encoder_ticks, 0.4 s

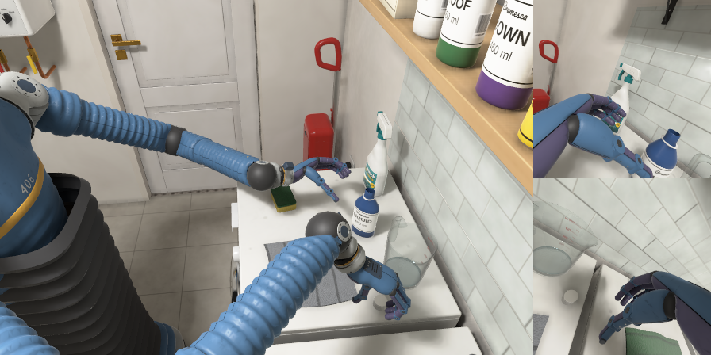R joints 86 43 -90 91 -133 76 -101, 875 -270 129, 5 -2 -100, 91 -40 6, 56, tips 15 6 144, 23 77 142, 6 77 142, -11 78 137. L joints 45 30 -53 102 -18 -69 139, 888 111 139, 83 -42 -36, -50 -85 -15, 91, tips 15 12 143, 23 -94 142, 6 -94 142, -10 -95 137. Torso joints 415. Camera 628 -722 899, 4 76 -65, 100 -8 -3
3022,2534,1027,3087,529,2914,895,56,15,6,144,23,77,142,6,77,142,-11,78,137,2563,2390,1444,3207,1845,1266,3629,91,15,12,143,23,-94,142,6,-94,142,-10,-95,137,415

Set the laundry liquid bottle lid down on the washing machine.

3027,2545,1029,3097,537,2919,888,56,15,5,143,23,77,142,6,77,142,-11,78,137,2579,2419,1452,3255,1902,1220,3574,91,15,12,143,23,-93,142,6,-94,142,-10,-96,137,415
